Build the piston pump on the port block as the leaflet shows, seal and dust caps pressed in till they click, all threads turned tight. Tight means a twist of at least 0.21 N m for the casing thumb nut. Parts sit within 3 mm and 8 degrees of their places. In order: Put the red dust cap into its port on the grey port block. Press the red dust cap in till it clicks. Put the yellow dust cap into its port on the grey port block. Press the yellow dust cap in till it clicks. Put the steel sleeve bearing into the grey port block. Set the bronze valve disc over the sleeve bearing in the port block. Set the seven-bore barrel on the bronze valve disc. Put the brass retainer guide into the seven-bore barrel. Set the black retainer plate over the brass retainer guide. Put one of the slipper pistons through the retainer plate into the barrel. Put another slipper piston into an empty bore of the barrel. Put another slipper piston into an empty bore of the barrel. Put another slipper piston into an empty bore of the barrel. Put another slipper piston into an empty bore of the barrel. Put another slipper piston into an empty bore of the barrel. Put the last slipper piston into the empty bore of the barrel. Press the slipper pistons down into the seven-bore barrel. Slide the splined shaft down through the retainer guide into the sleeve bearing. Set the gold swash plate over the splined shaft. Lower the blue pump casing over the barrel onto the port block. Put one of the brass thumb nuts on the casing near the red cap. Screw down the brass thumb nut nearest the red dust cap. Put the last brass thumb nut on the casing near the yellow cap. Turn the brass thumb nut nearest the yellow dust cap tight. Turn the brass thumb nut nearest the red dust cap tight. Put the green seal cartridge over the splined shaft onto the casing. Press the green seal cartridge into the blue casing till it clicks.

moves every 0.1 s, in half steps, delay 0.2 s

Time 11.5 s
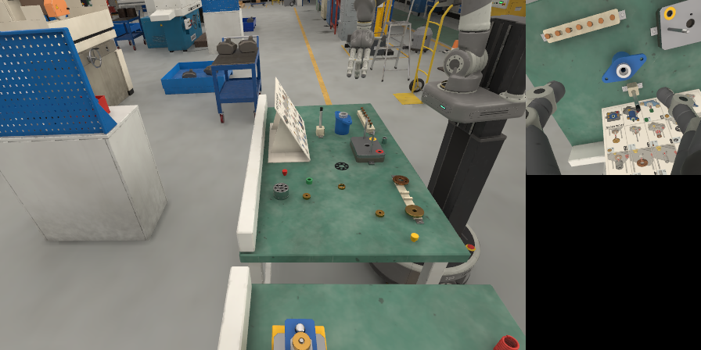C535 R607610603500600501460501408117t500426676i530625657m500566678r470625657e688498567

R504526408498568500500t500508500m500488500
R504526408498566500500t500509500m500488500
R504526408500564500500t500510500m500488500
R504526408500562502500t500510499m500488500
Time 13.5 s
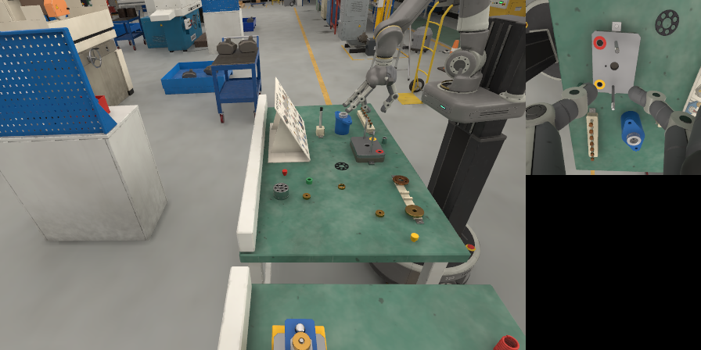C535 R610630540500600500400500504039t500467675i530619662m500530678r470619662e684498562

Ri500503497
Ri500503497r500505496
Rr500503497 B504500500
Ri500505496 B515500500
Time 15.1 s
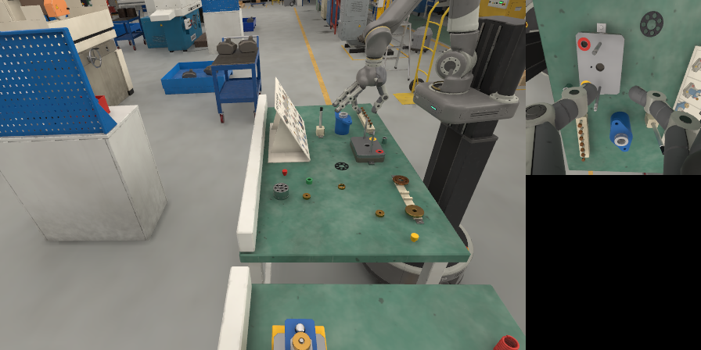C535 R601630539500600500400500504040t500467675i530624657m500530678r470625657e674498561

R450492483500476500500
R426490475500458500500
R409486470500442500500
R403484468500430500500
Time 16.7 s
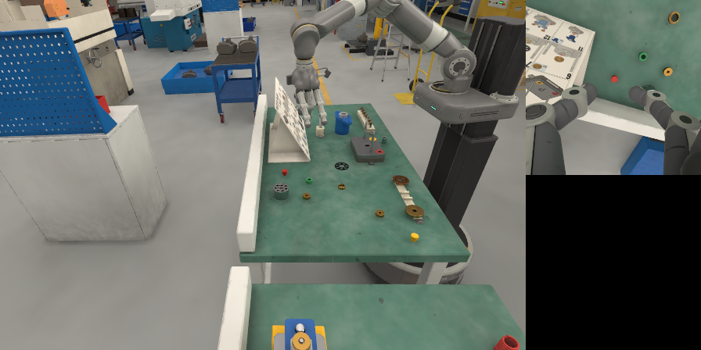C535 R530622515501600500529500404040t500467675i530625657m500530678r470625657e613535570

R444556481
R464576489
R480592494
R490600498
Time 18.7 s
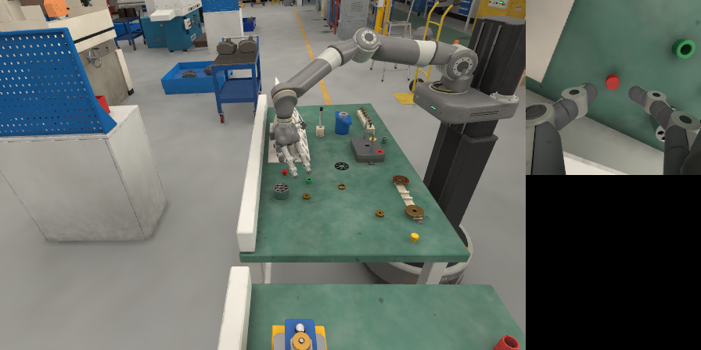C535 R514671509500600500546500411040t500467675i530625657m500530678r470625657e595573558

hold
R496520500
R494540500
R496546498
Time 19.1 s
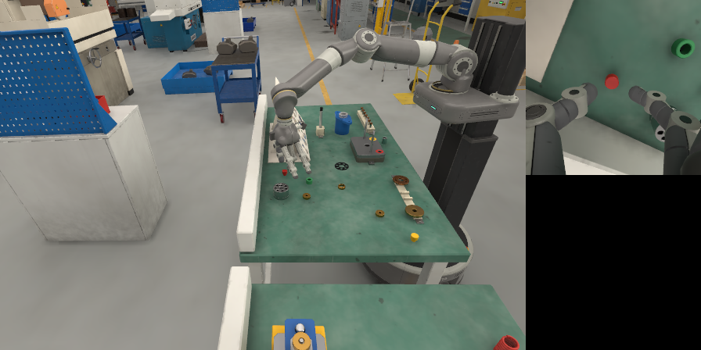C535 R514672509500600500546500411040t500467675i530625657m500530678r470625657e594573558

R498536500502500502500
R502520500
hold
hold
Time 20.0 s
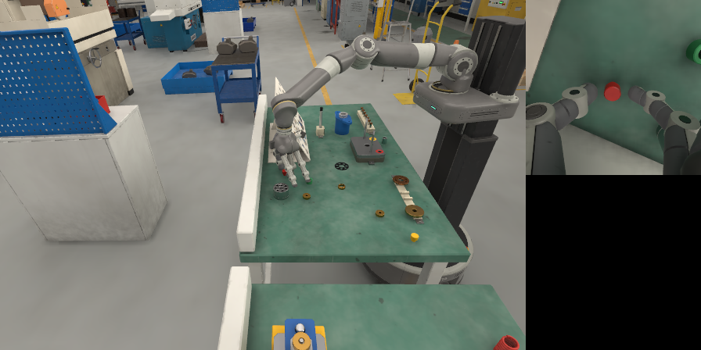C535 R513681509500600501546501411036t500469675i530625657m500528678r470625657e593578556

Rt500504501m500495500
Rt500504500m500495500
Rt500505500m500495500
Rt500506500m500495500
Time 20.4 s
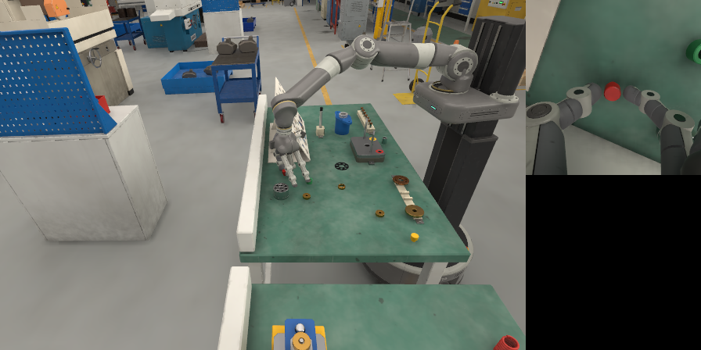C535 R513681509500600501546501411026t500473676i530625657m500522678r470625657e593578556

Rm500495500
Rt500502499m500496499
Rt500506497i500495504m500489495r500495504
Rt500511495i500493506m500481491r500493506
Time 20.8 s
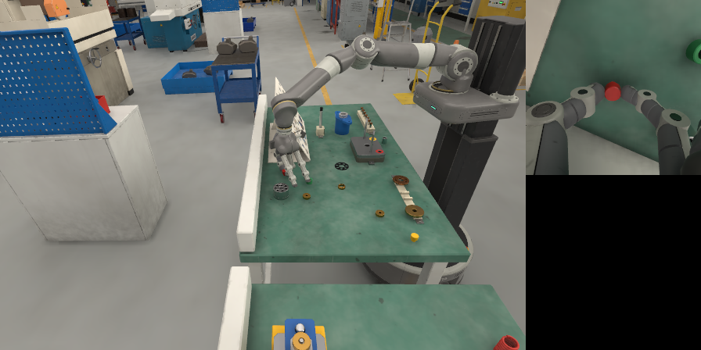C535 R513681509500600501546501411019t500477676i530625657m500519679r470625657e593578556

R500486502t500513495i500493506m500480491r500493506
R500460502t500513495i500492506r500492506e504482510
R508432502i500492506r500492506
R524412500i500492506r500492506
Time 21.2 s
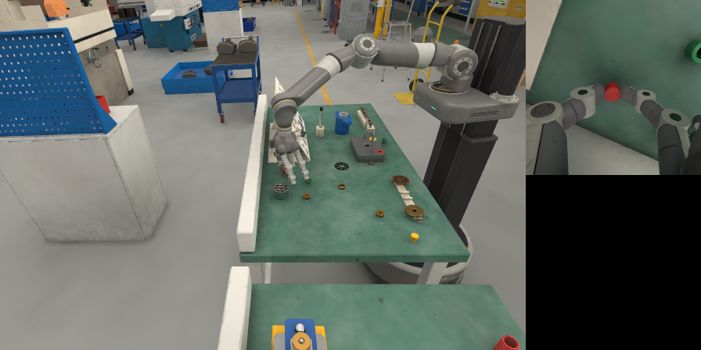C535 R513678509500600501546501411016t500478675i530618663m500517677r470618663e594578556

R546408499i500492505r500492505
R566418501i500492505r500492505
R580430502i500492505r500492505
R588438502498498498500i500492505r500492505e539424549
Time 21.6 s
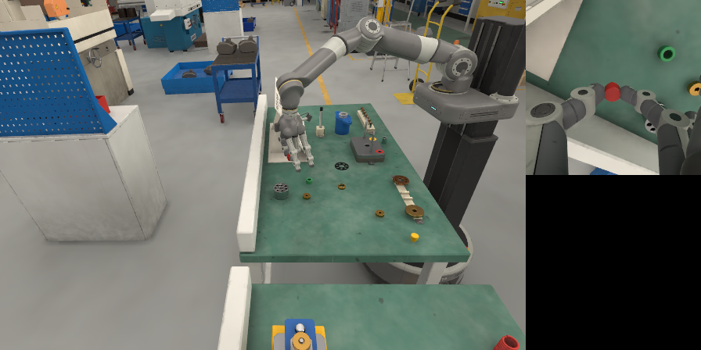C535 R520660509499600501546501411016t500478675i530608670m500517677r470608670e597564562

R592442500e543430547
R594446502e547432537
R594448502e551434531
R596450502500498496500
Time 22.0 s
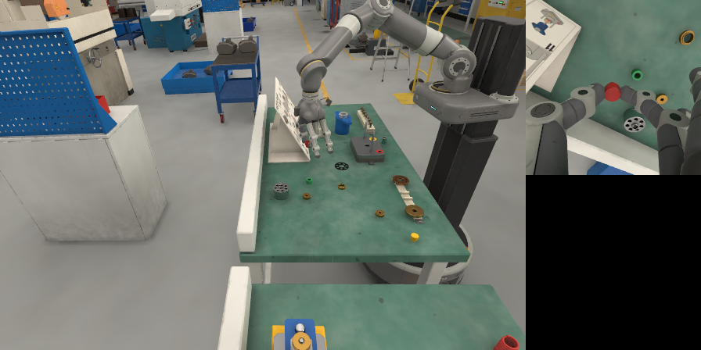C535 R539647510498600500547501412016t500478675i530599675m500517677r470600675e607546572

R588462502
R572478501
R546490499
hold
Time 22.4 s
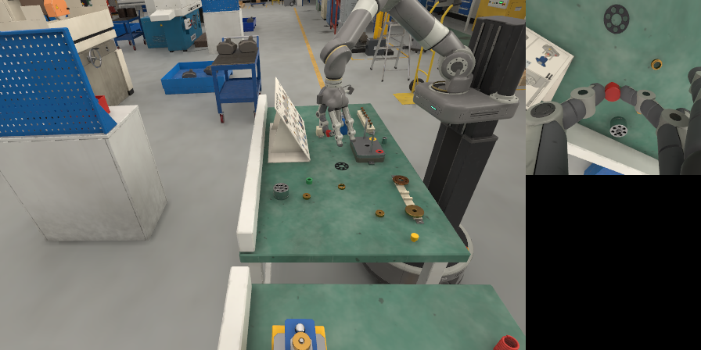C535 R559637510499600500548500412016t500478675i530599675m500517677r470599675e619531579

R502500500
hold
hold
B500500498
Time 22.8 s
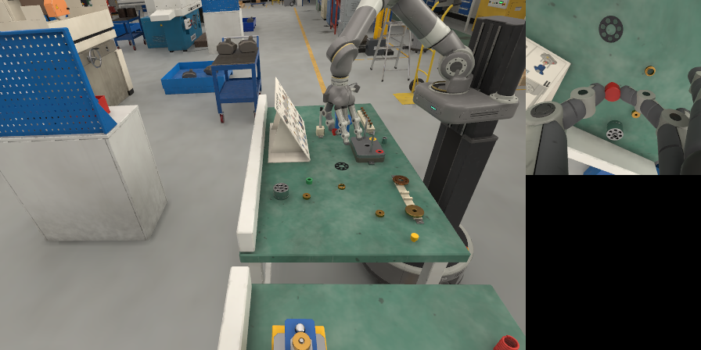C535 R563637510500600500548500412016t500478675i530599675m500517677r470599675e622528580

B501500494
R500500500 B501500487
B502500480
B503500474
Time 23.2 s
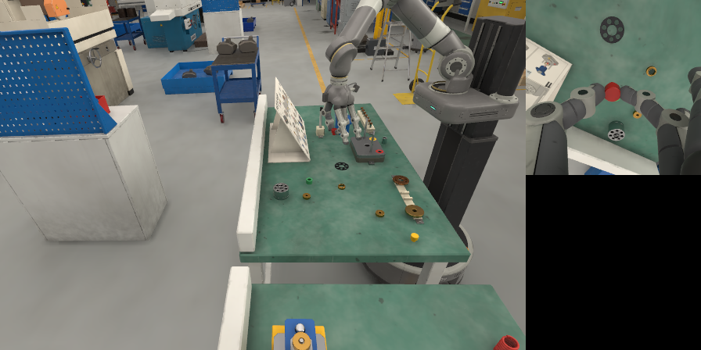C535 R562637512500600500547500412016t500478675i530599675m500517677r470599675e622528580

R500500502 B504500467
B504500461
B504500455
R500500502 B505500450
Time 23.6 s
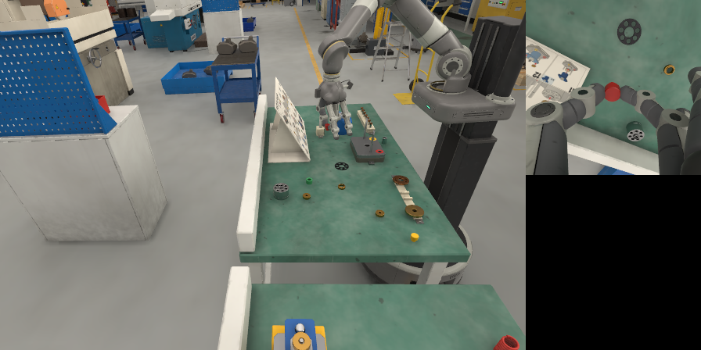C535 R557637524500600500539500408016t500478675i530599675m500517677r470599675e622528586

B506500445
R498500502 B507500440
B507500435
R500498502500502500500 B507500430
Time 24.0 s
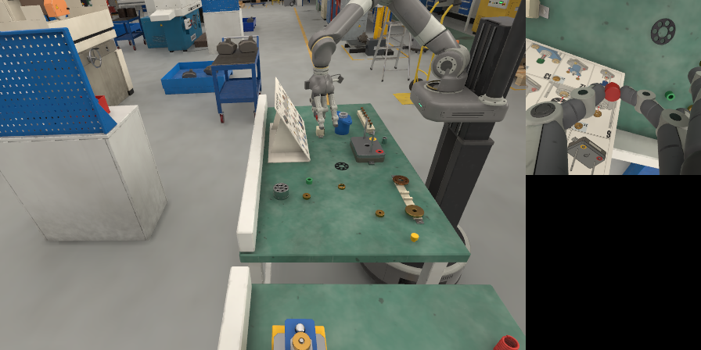C535 R551637548500600500524500403016t500478675i530599675m500517677r470599675e625528598

B507499427
B508499424
B508499422
B509499420
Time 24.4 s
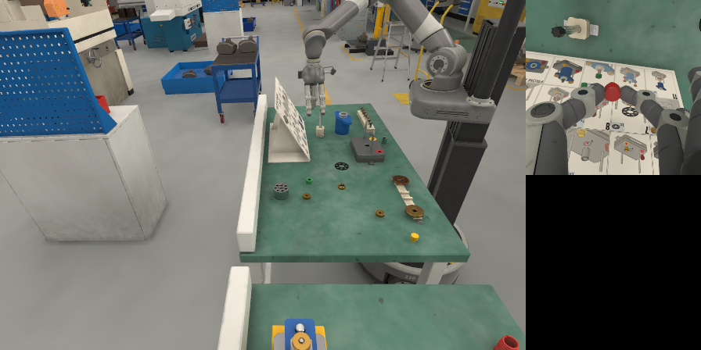C535 R549636582500600500501500400016t500478675i530599675m500517677r470599675e632528614

R502500500 B509499418
B509499418
B508499417
B509499417
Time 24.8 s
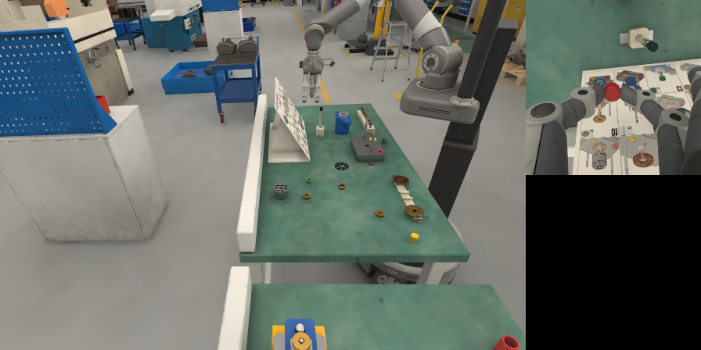C535 R556637619500600500477500403016t500478675i530599675m500517677r470599675e644528630

B509499416
B509499418
B508499420
B508499423
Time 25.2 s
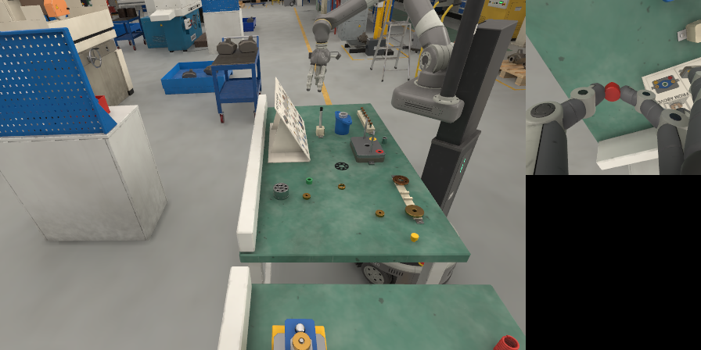C535 R572637655500600500453500412016t500478675i530599675m500517677r470599675e660528643

B508499425
B507499428
B507499432
B507499436
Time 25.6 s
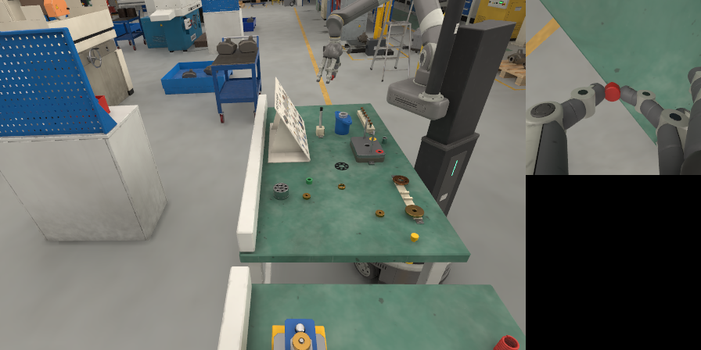C535 R595637684500600500433500426016t500478675i530599675m500517677r470599675e678528651

B506499440
R498500500 B505499444
B505499450
B505499456
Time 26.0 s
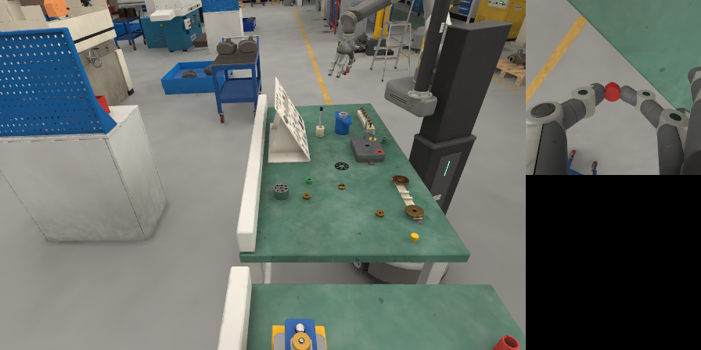C535 R619637702500600500420500440016t500478675i530599675m500517677r470599675e694528655

B504499462
B503499468
R498500498 B502499474
R498500498 B502499481
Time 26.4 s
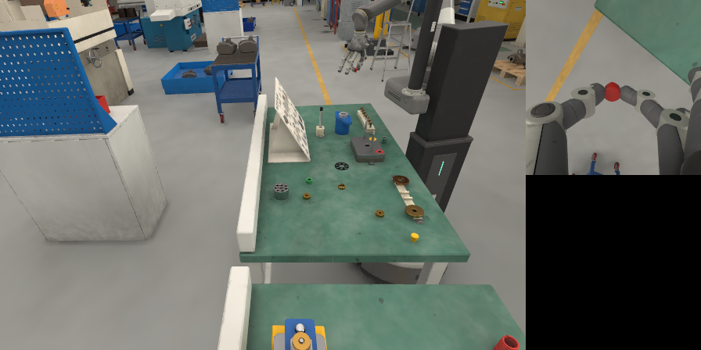C535 R636637712500600500413500451016t500478675i530599675m500517677r470599675e705528655

B501499487
R498500498500498500500
B497499502
B492499511
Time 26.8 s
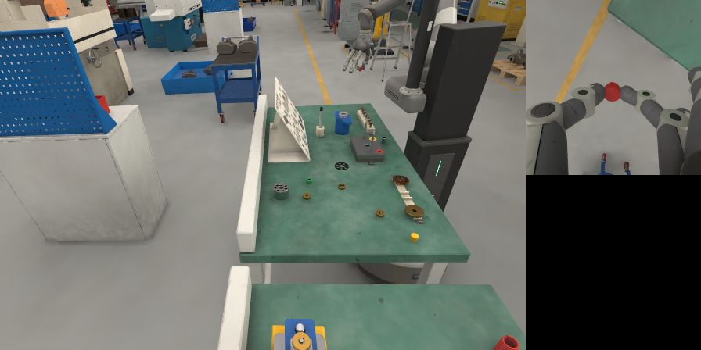C535 R643637715500600500411500455016t500478675i530599675m500517677r470599675e710528655

B484499521
B476499530
R498496496 B469499538
B463498546
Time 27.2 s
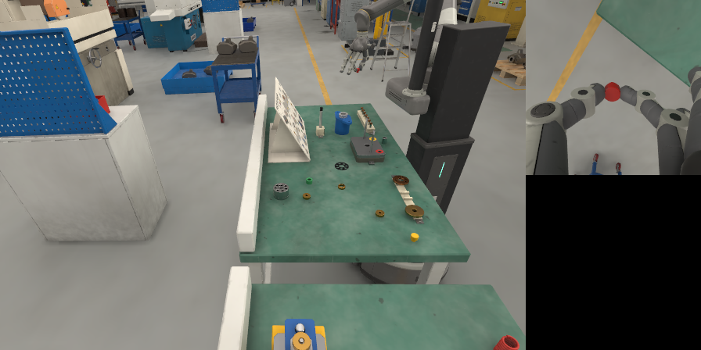C535 R635637708500600499414499449016t500478675i530599675m500517677r470599675e707528652

B458498555
R498500498 B453497562
B449497568
B446497572
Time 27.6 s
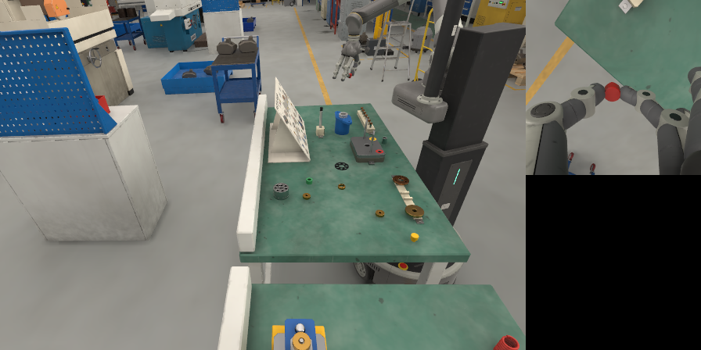C535 R617637680500600499423500436016t500478675i530599675m500517677r470599675e697528638

B445496574
B444496577
B445496575
B447496573
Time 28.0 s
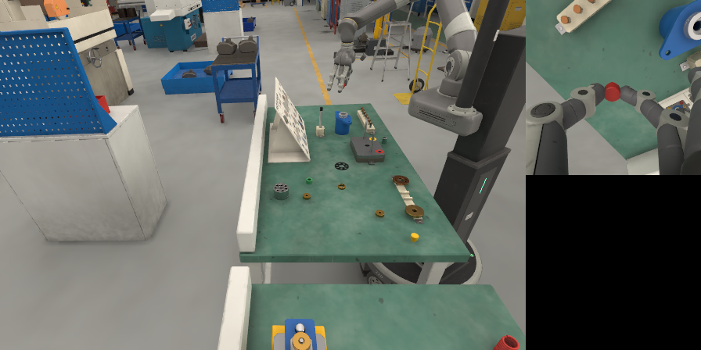C535 R598637637500600500440500420016t500478675i530599675m500517677r470599675e687528616

B450497569
B453497564
B458498558
B463498550
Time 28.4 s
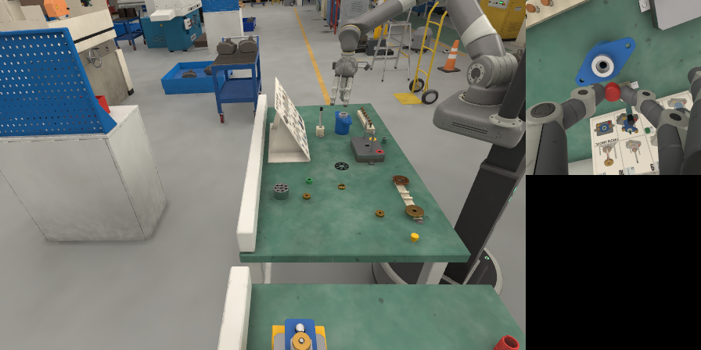C535 R591637592500600500459500409016t500478675i530599675m500517677r470599675e681528591

B469499541
B476499532
R500500504 B483499522
B491500512
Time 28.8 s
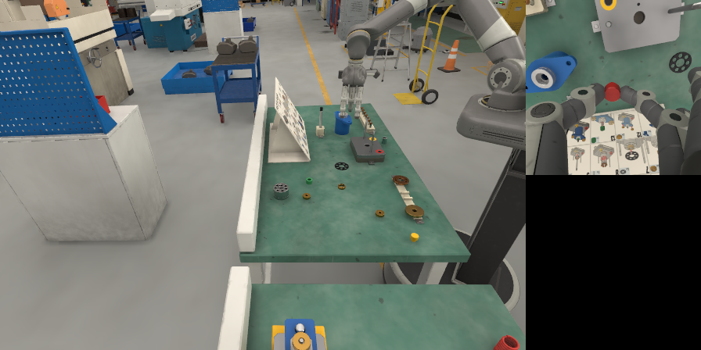C535 R591636562500600500473500404016t500478675i530599675m500517677r470599675e681528573

R500502504
R500502504
hold
hold
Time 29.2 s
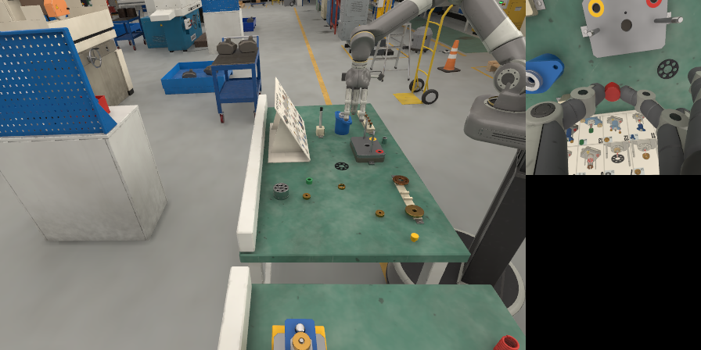C535 R593637557500600500476500403016t500478675i530599675m500517677r470599675e682528568

hold
hold
hold
hold
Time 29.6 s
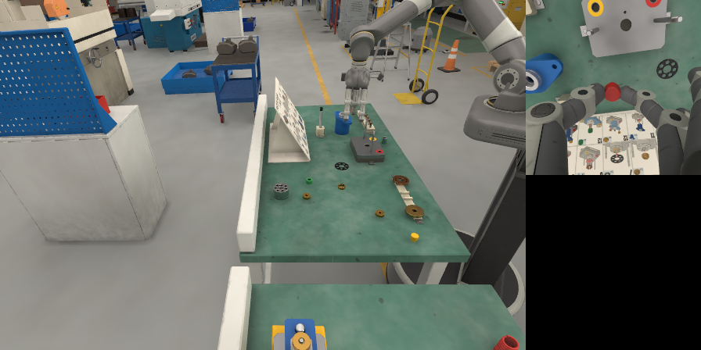C535 R592637556500600500476500403016t500478675i530599675m500517677r470599675e682528569

R520498482
R539496461
R559492441500498500500
R571492429500496500500
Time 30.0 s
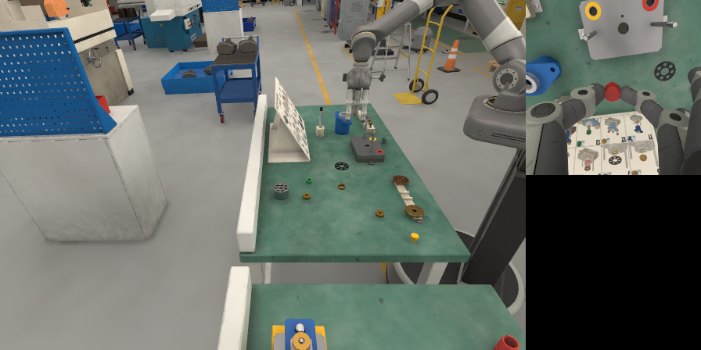C535 R595637554500600499476499403016t500478675i530599675m500517677r470599675e683527568

R575496427e545462473
R573500429e542468475
R559506441498498498500e530478479
R541510457e518486486
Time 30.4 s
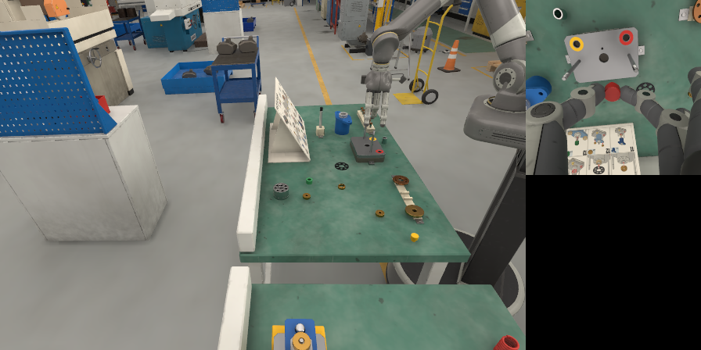C535 R610635538499600500478500402016t500478675i530599675m500517677r470599675e692518562

R522508480e508494496
R508502494e502500502
Re500502504
hold
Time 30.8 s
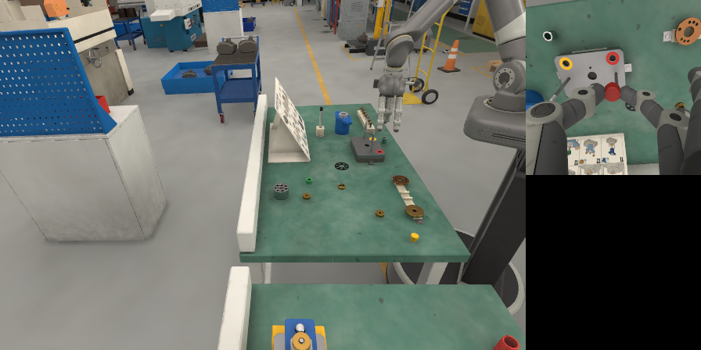C535 R618637531500600500479500402016t500478675i530599675m500517677r470599675e697515558

R500504500
R500522500
R500542500
R500566500500498500500
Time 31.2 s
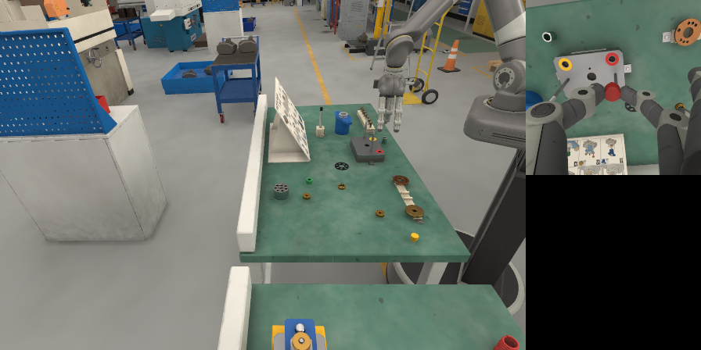C535 R618638531500600499479499402016t500478675i530599675m500517677r470599675e697515559

R502582500
R504590500500498502500e450538525
R504586500e452540525
R504570500e458534517
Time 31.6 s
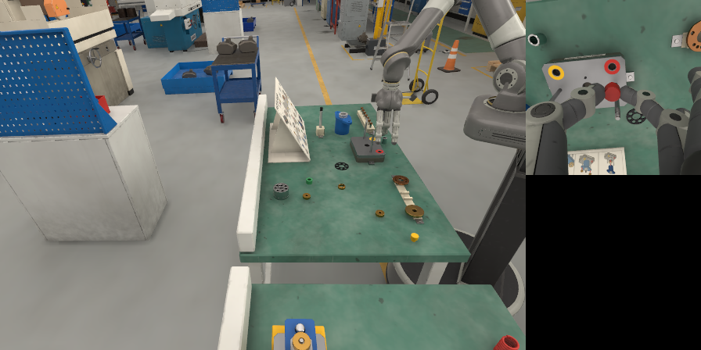C535 R618653531501600499480499402016t500478675i530599675m500517677r470599675e689520562

R502550500e470524509
R500526500e484512502
Re496504500
hold
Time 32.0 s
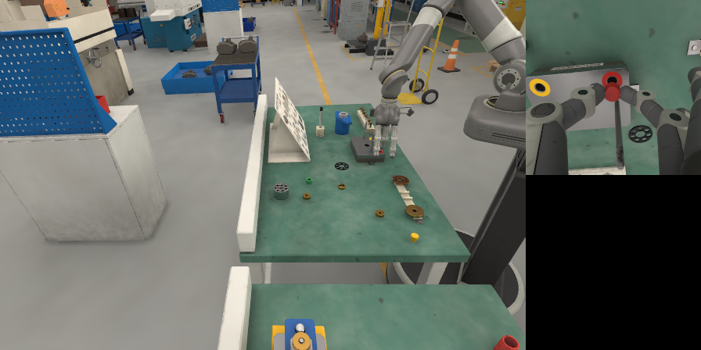C535 R619667531500600499480499402016t500478675i530599675m500517677r470599675e679528566

hold
R502510500
R502520502
R500522500
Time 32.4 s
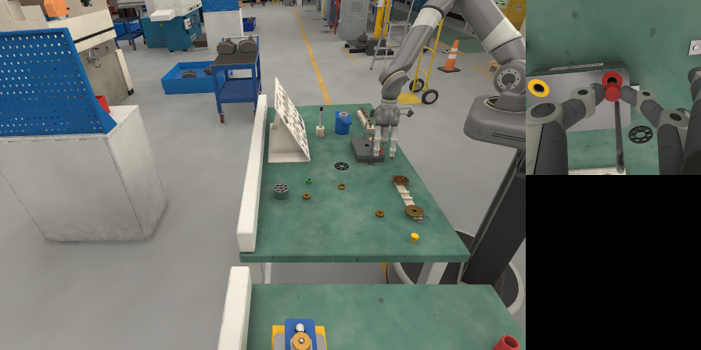C535 R619668531500600499480499402016t500478675i530599675m500517677r470599675e679528566

R500518500
R500510500
hold
hold
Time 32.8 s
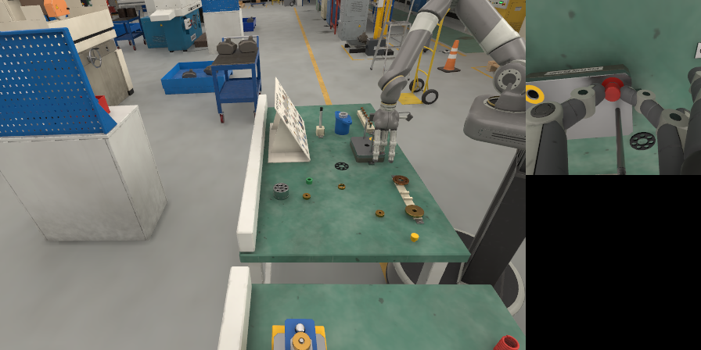C535 R619672531500600499480499402016t500478675i530599675m500517677r470599675e676530567

Rt500509497i500501499m500485494
Rt500503499i500500499m500495498
Rt500499500i500500501m500501500
R500498500t500498500m500502500
Rt500497500i500499501m500503500
Rt500496500m500503500
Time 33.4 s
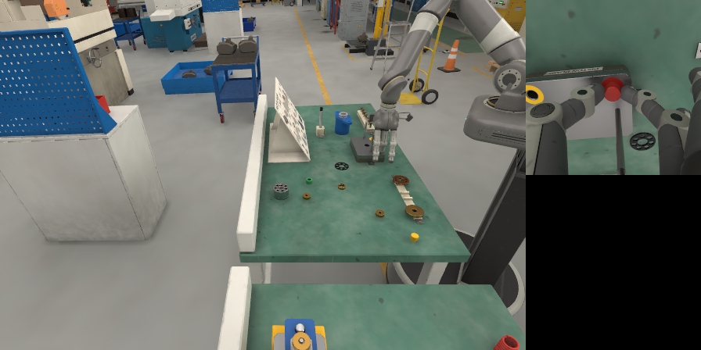C535 R619672531500600499480499402019t500477675i530600675m500519678r470599675e676531567

Rt500495500i500513492m500506500r500513492
Rt500497500i500519488r500519488
Ri500525483r500519487
Ri500515488r500512491
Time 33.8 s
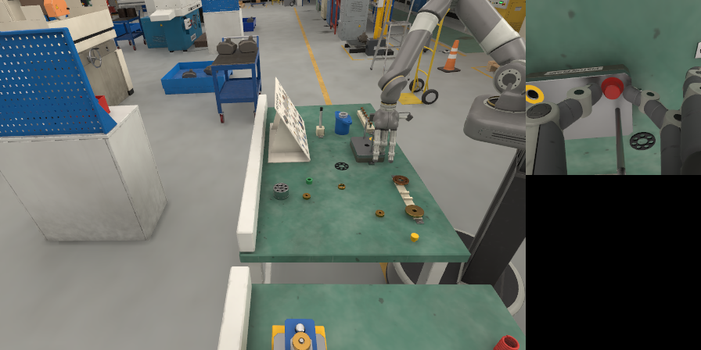C535 R619672531500600499480499402028t500473675i530602674m500524678r470605672e676531567

R500496500i500508494m500501500r500506495
R500482500i500505496r500505496
R500466496r500505496
R498464482i500505496
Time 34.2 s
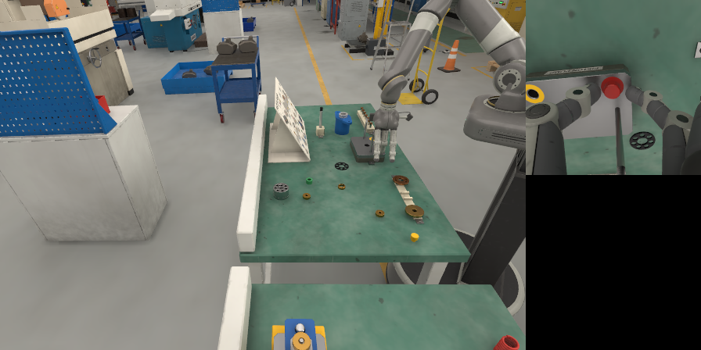C535 R619671531500600499480499402031t500472675i530617664m500526678r470620661e676530567

R493476466i500505496
R491500468r500502498
R494520478r500501499
R498524492
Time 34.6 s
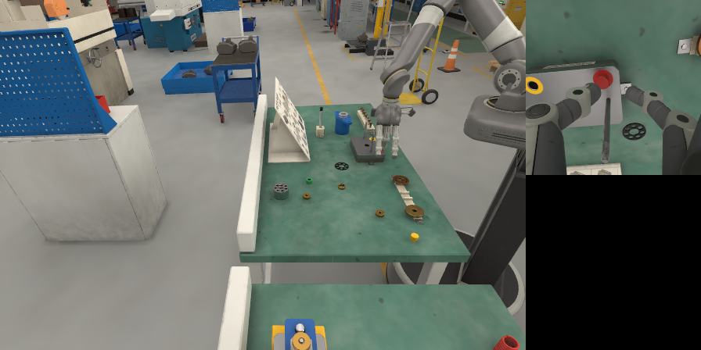C535 R618665526500600499480499402031t500472675i530623659m500526678r470624658e678526564

R500520500
R500516500
R500520498t500499501e488516508
R500520498e490518510
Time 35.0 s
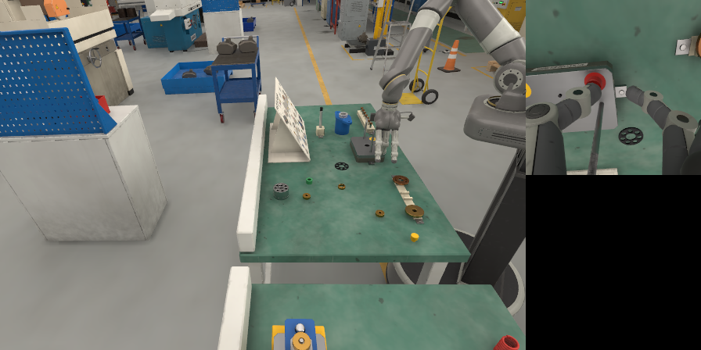C535 R617669525500600500480500402031t500473675i530624657m500526678r470625657e674528563

R500518498t500498502
hold
hold
R500508500t500492503m500504500
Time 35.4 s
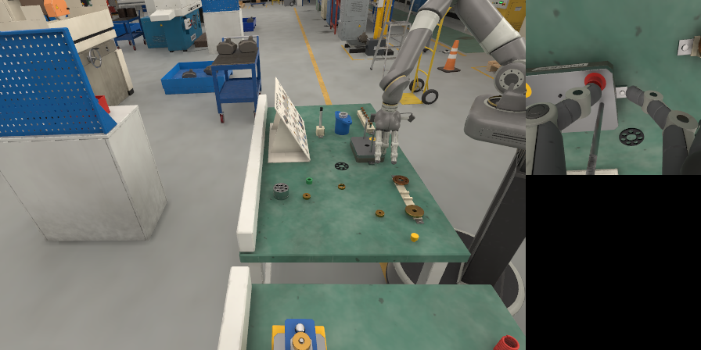C535 R617669524500600502480502402031t500473674i530624657m500526678r470625657e673529563

R500498496t500491503
R500490484496502500500t500491502
R497484468498506500500t500492502
R495478438498512500500t500499500
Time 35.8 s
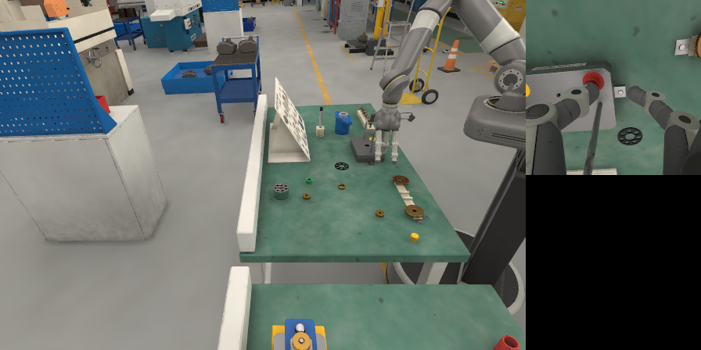C535 R617669524500600501480501402039t500468677i530624657m500530678r470625657e673529563

R492474412498518500500t500503499
R490474402500522500500e467490457
R492476400500526500500
R492476400498528500500
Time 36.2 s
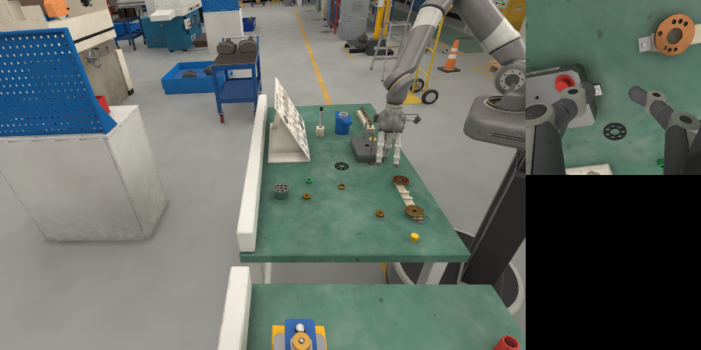C535 R616664508500600500469500405042t500465677i530624657m500530678r470625657e670526557

R492478400498530500500
R492480400500532500500
R490482398500532500500e465500445
R490482398498534500500e465506447
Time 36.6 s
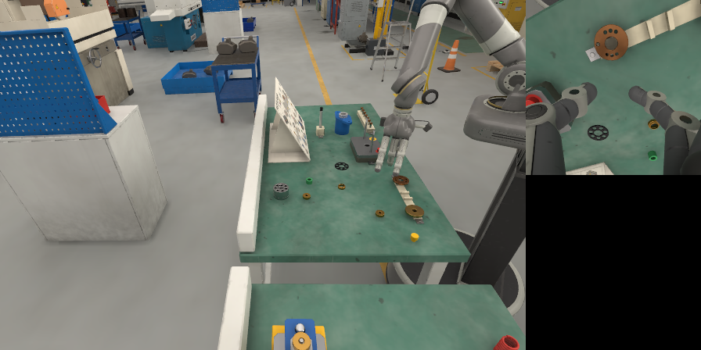C535 R614659486500600500449500414040t500467676i530624657m500530678r470625657e662524545

R492484400498534500500e465506443
R492486400498534500500e467506437
R492490398498534500500e467510435
R492492396500532502500e467514433
